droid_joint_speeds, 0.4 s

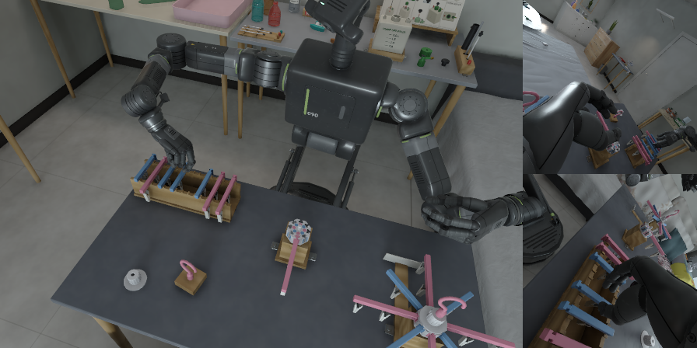R joints 112 82 -99 103 127 -75 -84, 426 -354 122, 18 2 -98, -11 99 0, 23, tips 15 28 124, 23 65 126, 7 66 126, -10 40 66, -22 39 59. L joints 47 36 27 102 99 -95 53, 465 302 331, -9 -98 -19, -100 10 -1, 23, tips 15 -28 124, 23 -66 125, 6 -66 125, -10 -40 66, -21 -39 59. Torso joints 170. Base. Camera 1001 114 861, -64 -23 -73, -39 92 6

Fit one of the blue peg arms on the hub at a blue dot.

[-0.03, 0.00, -0.01, 0.01, -0.01, 0.03, -0.02, 0.76, 0.000, 0.000, 0.000, 0.000, 0.000, 0.000, 0.000, 0.000, 0.000, 0.000, 0.000, 0.000, 0.000, 0.000, 0.000, 0.00, 0.00, 0.00, 0.00, 0.00, 0.00, 0.00, 0.76, 0.000, 0.000, 0.000, 0.000, 0.000, 0.000, 0.000, 0.000, 0.000, 0.000, 0.000, 0.000, 0.000, 0.000, 0.000, 0.000, 0.000, 0.000, 0.000]
